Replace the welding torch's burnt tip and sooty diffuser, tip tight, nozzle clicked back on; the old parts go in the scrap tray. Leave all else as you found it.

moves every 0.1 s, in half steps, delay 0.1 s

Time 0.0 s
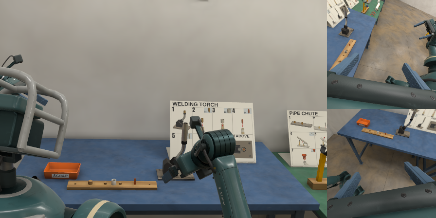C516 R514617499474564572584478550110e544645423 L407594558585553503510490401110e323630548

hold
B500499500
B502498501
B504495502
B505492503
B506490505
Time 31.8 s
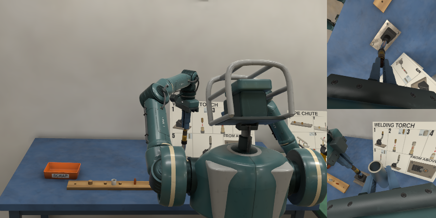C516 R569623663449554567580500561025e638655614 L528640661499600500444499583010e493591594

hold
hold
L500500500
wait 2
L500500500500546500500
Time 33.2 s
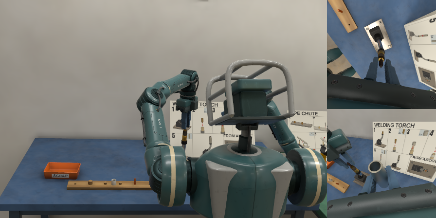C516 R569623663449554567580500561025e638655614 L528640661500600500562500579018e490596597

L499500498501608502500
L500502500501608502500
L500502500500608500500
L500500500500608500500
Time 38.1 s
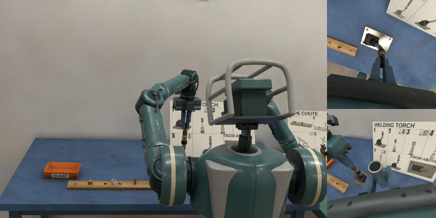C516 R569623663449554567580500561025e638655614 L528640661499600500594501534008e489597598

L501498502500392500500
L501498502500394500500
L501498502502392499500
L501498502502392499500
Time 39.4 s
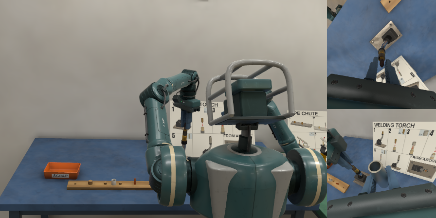C516 R569623663449554567580500561025e638655614 L529640661500600501437499578018e493591594

L498500501500590500500
L500500500500608500500
L500500500500608500500
L499500498501608502500
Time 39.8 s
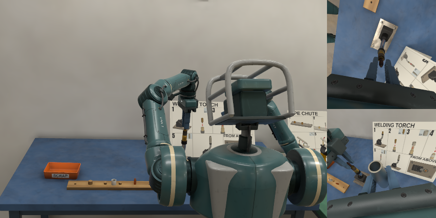C516 R569623663449554567580500561025e638655614 L528640661500600500486500599018e492593595

L500502500501606502500
L500500500500606500500
L500500500500606500500e498506504
L500500500500608500500
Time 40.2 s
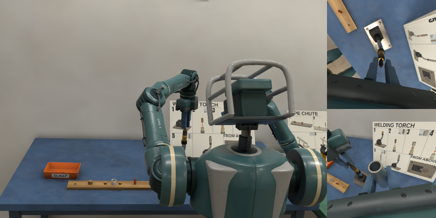C516 R569623663449554567580500560025e638655614 L528640661500600500562500578018e490596597

L500500500501608502500
L500502500500606500500
L499500498500608500500
L497500499502606499500
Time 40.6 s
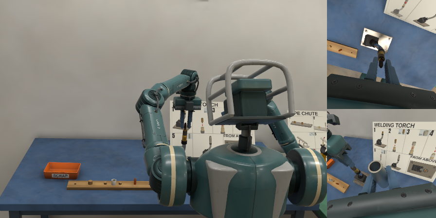C516 R569623663449554567580500561025e638655614 L529640661500600500600500508018e489598598

L500500500502608499500
L500502500500608500500
L500500500500608500500
L500500500500608500500
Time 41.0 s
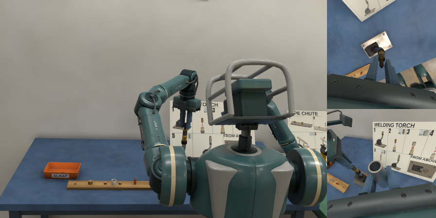C516 R569623663449554567580500561025e638655614 L528640661500600500574500433018e488600599

L500500500500606500500e498506501
L500500500500608500500
L500500500502606499500
L500500500502606499500
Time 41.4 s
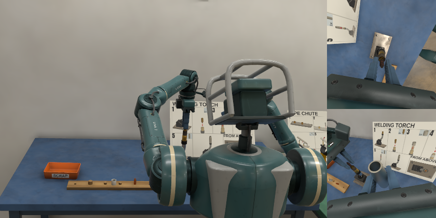C516 R569623663449554567580500561025e638655614 L528640661500600500501500400018e488602600

L500500500500608500500
L500500500501608502500
L500500500500606500500
L499500498500606500500
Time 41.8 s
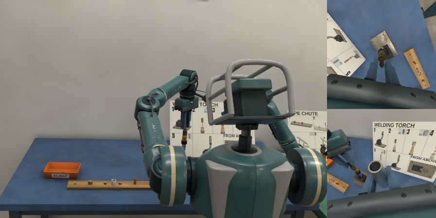C516 R569623663449554567580500561025e638655614 L529640661500600501427500431018e487604601

L500502500500608500500e500502500
L500500500500606500500
L500498500500598500500
L500500500500562500500
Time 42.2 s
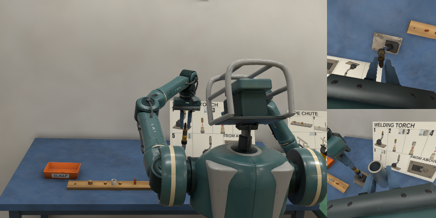C516 R569623663449554567580500561025e638655614 L528640661500600500400500505018e487605601

L500502500500522500500
hold
L500500500500500500482
hold
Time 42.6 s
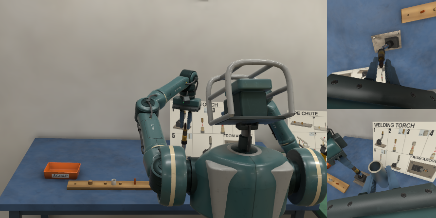C516 R569623663449554567580500561025e638655614 L528640661500600500406500533018e487606602

hold
hold
hold
hold
L500500500500456500500
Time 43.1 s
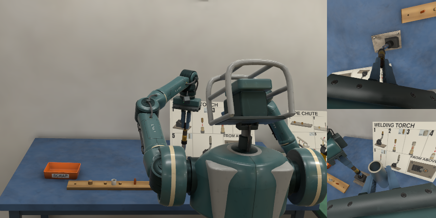C516 R569623663449554567580500561025e638655614 L528640661500600500406500533008e487606602

L500500500500414500500
L500498500500402500500
L500498500500400500500
L500498500500400500500
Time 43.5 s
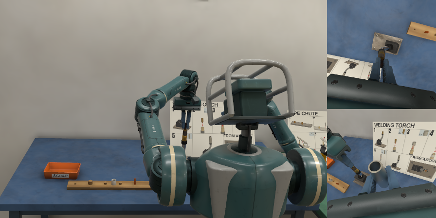C516 R569623663449554567580500561025e638655614 L528640661500600500402500482008e487605601

L500498500500400500500e501486494
L500496500500400500500
L500496500500400500500
L500496500500400500500
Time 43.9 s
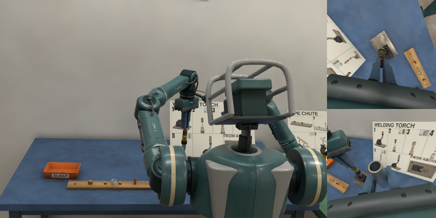C516 R569623663449554567580500561025e638655614 L528640661500600500441500419008e487603600

L500496500500400500500
L500496500500400500500
L501494502500400500500
L501494502500400500500
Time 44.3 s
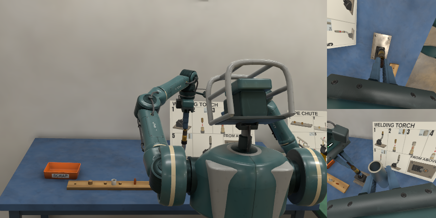C516 R569623663449554567580500561025e638655614 L528640661500600500513500401008e487602600

L501494502500400500500
L501492502500400500500e507484493
L501492502500400500500e509482492
L501492502500398500500
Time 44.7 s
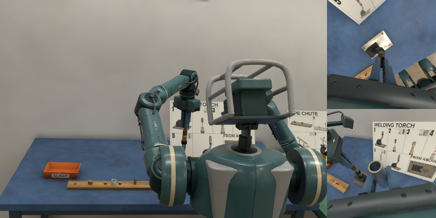C516 R569623663449554567580500561025e638655614 L528640660500600500577500437008e488600599

L501492502500400500500
L500498500500400500500
L500500500500408500500
L500498500500442500500
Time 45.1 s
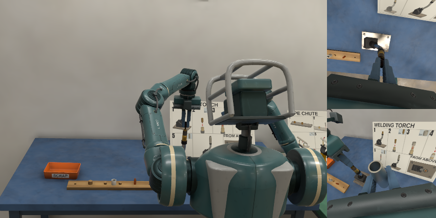C516 R569623663449554567580500560025e638655614 L529639661500600500600500508008e489598598

hold
hold
hold
L493482500503500501500
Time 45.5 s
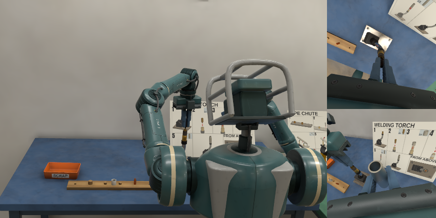C516 R569623663449554567580500561025e638655614 L529638661500600500594500533008e489597597

L480466499507502503500
L456470499517508503500
L432490500527512504500
L412502499531514503500
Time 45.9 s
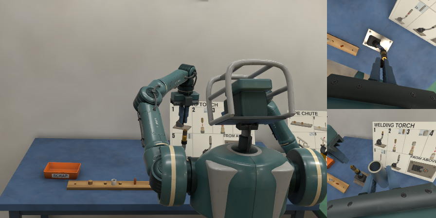C516 R569623663449554567580500561025e638655614 L524634661499600507595499530008e485594595

L406508497531514503500e396496440
L402518495527512504500
L399530491519508504500
L398536490517508503500
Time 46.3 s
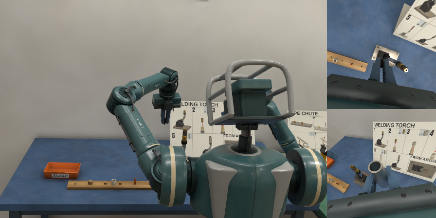C516 R569623663449554567580500561025e638655614 L504636660498596529598496520008e463594582

L400538488517508503500
L402538487514506503500
L400540488514506503500
L400540488514506503500e444544439
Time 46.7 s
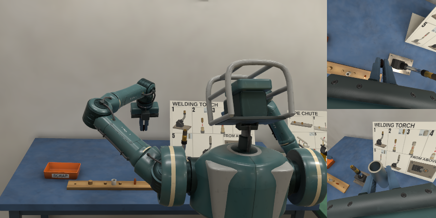C516 R569623663449554567580500561025e638655614 L482644658499591541599495514008e445602570

L402538487516506501500e451546439
L402536487517506503500e456548436
L402538487515506504500
L399538487514506503500
